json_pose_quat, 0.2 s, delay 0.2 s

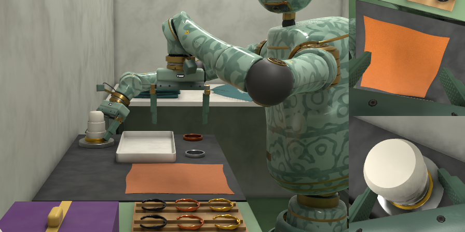R 695 -187 835, 51 42 -75, 64 -77 0, 96. L 444 281 977, 0 0 -100, 100 -2 0, 110. Base. Camera 501 1477 1207, -4 -98 -18, -100 4 1
{"right": {"position": [0.695, -0.187, 0.835], "rotation": [0.118, -0.880, -0.319, -0.331], "gripper": 0.096}, "left": {"position": [0.444, 0.281, 0.977], "rotation": [0.001, 0.713, 0.701, 0.002], "gripper": 0.110}, "base": [0.000, 0.000, 0.000]}

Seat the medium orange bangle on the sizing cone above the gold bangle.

{"right": {"position": [0.646, -0.215, 0.883], "rotation": [0.079, -0.902, -0.354, -0.235]}, "left": {"position": [0.444, 0.281, 0.978]}}
